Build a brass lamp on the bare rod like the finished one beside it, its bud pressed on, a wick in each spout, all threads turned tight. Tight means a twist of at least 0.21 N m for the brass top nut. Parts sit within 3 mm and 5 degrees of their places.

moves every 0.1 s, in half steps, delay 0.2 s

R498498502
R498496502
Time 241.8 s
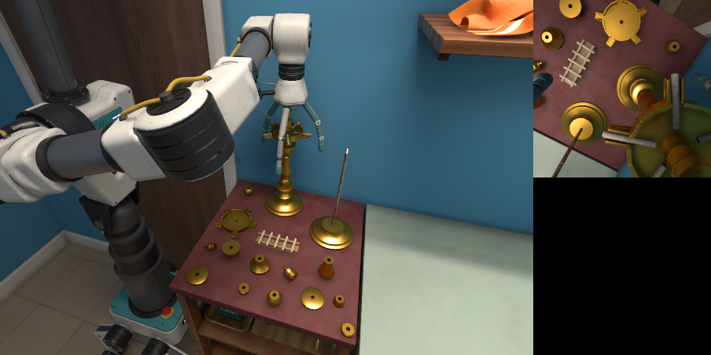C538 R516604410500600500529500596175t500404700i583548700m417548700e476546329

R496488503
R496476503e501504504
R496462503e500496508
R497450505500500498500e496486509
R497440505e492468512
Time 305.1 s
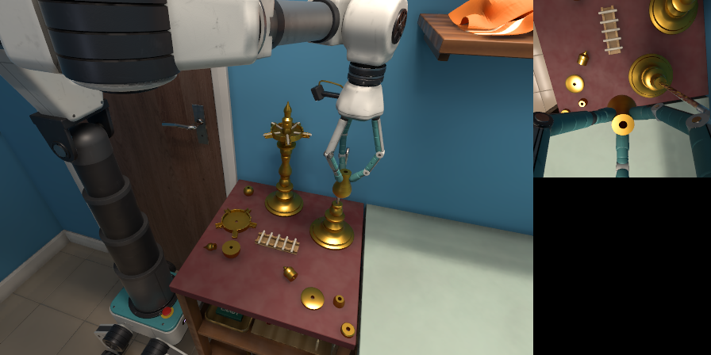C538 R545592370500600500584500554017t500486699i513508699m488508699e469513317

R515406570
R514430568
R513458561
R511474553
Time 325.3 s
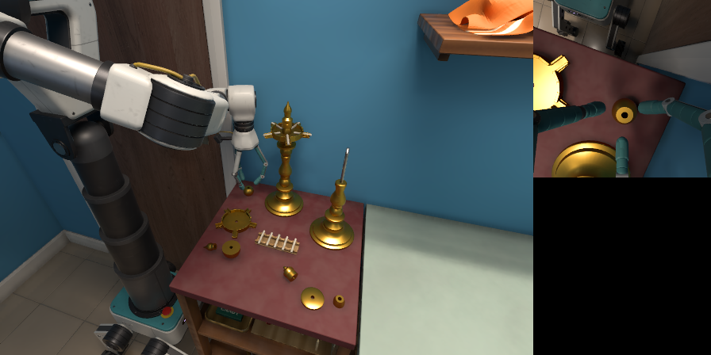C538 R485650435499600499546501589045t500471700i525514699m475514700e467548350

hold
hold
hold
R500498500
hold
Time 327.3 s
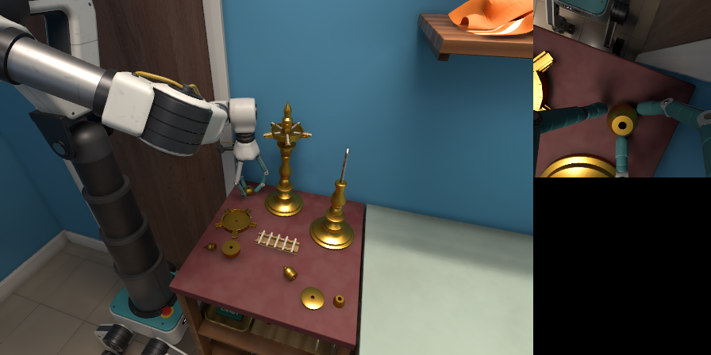C538 R485658436500600500546500589038t500475700i523513699m478512700e465553352

Rt500501500i496498500m501500500
Rt500504499i496498499m505497499
Rt500510497i488493496m513492496
Rt500513496i485492495m516490494
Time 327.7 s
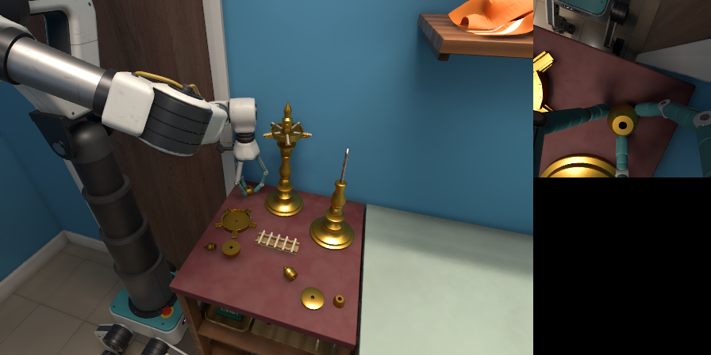C538 R485658436500600500546500589034t500477700i521512700m479512700e465553352

Ri485492495
R500494500
R496474493
R494446479
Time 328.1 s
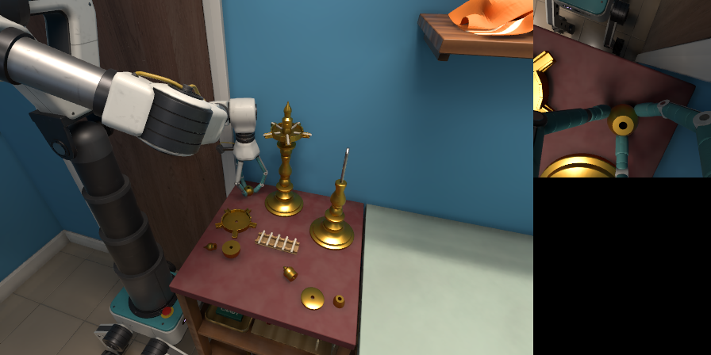C538 R485658436500600500546500589031t500479699i520511699m481511700e465553352

R489414449500502498500
R487388417e521432395
R492372393501502496500t500513496i483491494m517490494e517418370
R501368379t500514496i481489493m519489493e509408361
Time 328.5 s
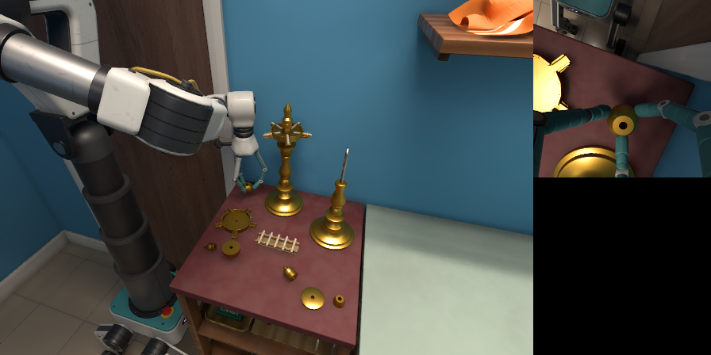C538 R485650431500600500546500589031t500479699i520511699m481511700e466550348

R520366379502502498500t500516495i479488492m521488492
R539364385
R563362401
R582364415498500502500
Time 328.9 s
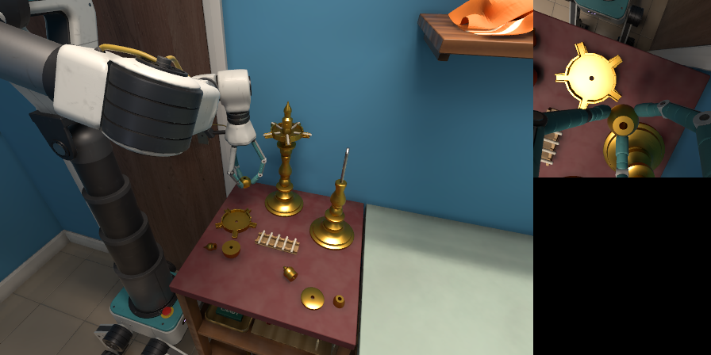C538 R486630413503600501547498588031t500479699i520511699m481511699e468537327

R600366432
R615370445499500504500
R626376457e506424499
R635382463499498504500e512428520
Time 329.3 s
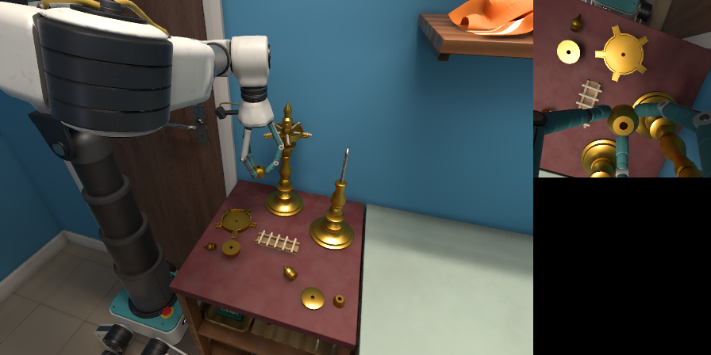C538 R499610399502600501547498588031t500480699i520511699m481511699e467523314

R643390472
R650398476
R658412483498498500500
R658430485
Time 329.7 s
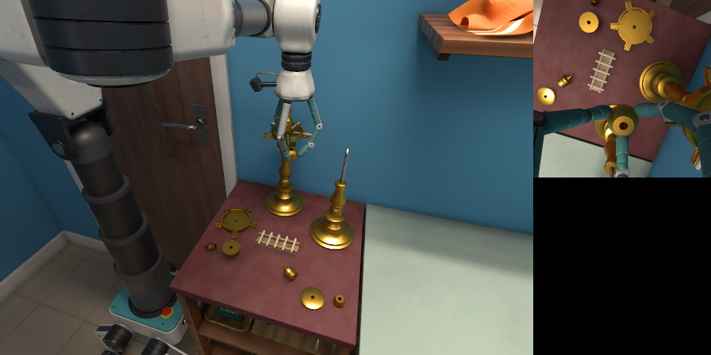C538 R520592393499600501547499588031t500480699i520511699m481511699e469511316

R639454491497500496500
R611474495497500496500t500515496i478489492m521487492e519490598
R569490498
R536496498
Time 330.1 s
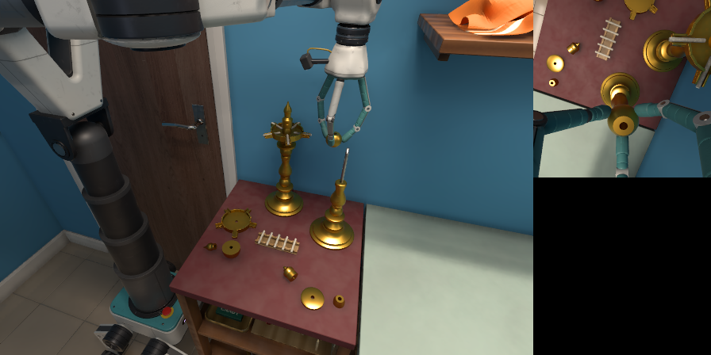C538 R544582391499600501546500589031t500480699i520511699m481511700e473507330

hold
R502496502499500496500
R498496502
hold
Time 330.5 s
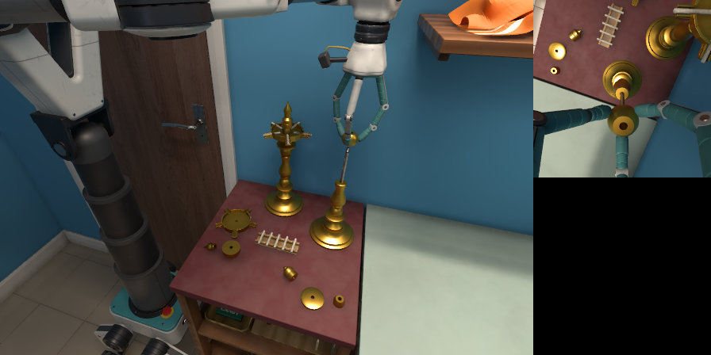C538 R550581390500600500546500589031t500480699i519512699m481511700e474506338

hold
hold
R496502501502500500500
R496506499
R496510499
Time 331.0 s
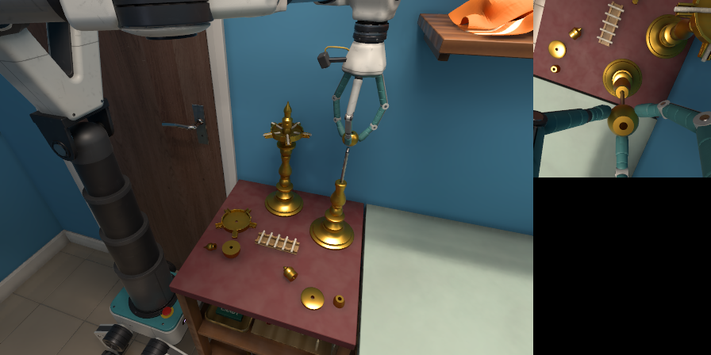C538 R551581390501600500546500589031t500480699i519512699m481511700e474506337

R496510501502500500500
R496512503
R496512503t500514496m522488492
R496512503
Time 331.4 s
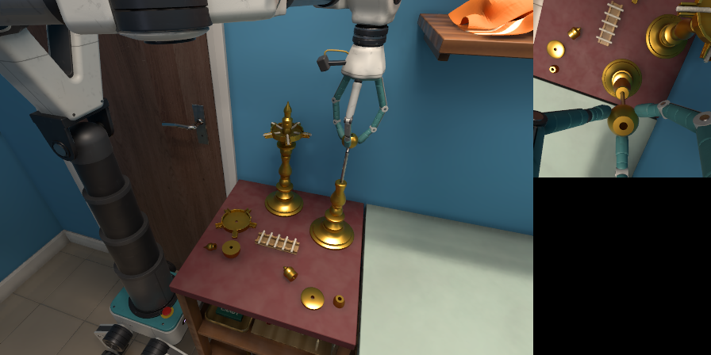C538 R550583390501600501546499589031t500480699i519512699m481511700e474507336

R498510502
R498510502
R498510502
R496510503
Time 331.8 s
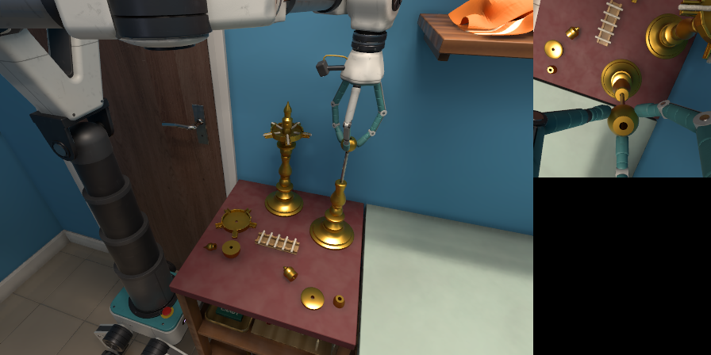C538 R550585390501600501546499589031t500479699i519512699m481511700e474508336

R496510503
R496510503
R498510502
hold
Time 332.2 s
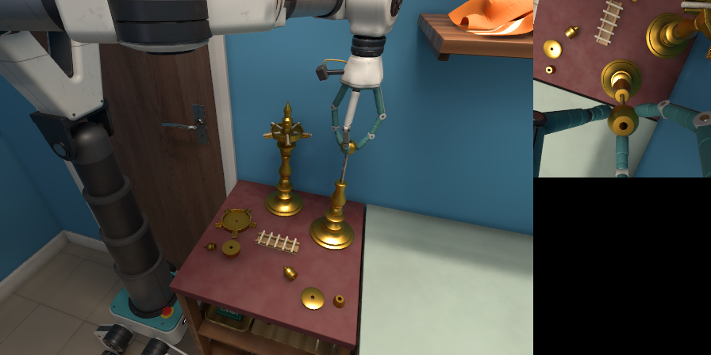C538 R550587390501600501546498589031t500479699i519512699m481511700e474510336

hold
R496500503
hold
hold
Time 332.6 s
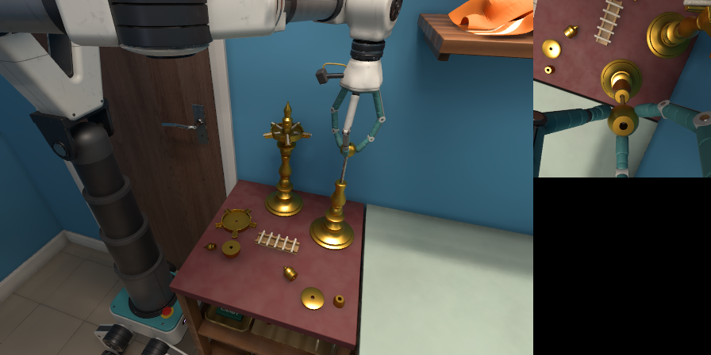C538 R550589390501600501546498589031t500479699i519512699m481511700e474510336

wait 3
R497496505
hold
hold
R497522505
R497550505
R496582503
R498598502e499552516
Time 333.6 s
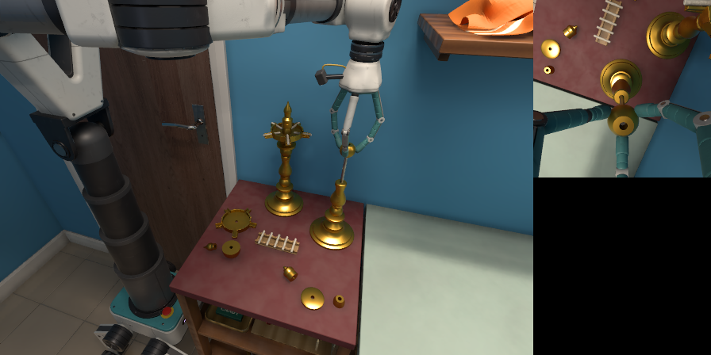C538 R550590390501600501546498589031t500479699i519511699m481511700e474511336

R496594503i478488491m523489491
R496578503
R496550503
hold
